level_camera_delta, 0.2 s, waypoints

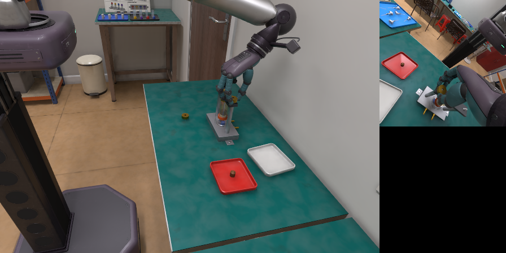R 145 337 608, 1 100 -1, -94 1 -34, 18, tips 11 30 124, 26 61 125, 6 64 125, -10 41 57, -22 41 51. Base. Camera 485, 3 59 81, 100 -5 0

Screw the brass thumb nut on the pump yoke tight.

R498500502502572501485t509520494i496491497m500490497r500500500l500500500 B500501500
